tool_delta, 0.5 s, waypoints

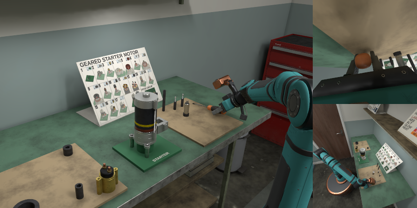R 321 626 1234, -49 71 51, -73 0 -69, 32. Base. Camera 654, 2 44 90, 100 -4 0

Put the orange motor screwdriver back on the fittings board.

R500500500500500500518 B500500500
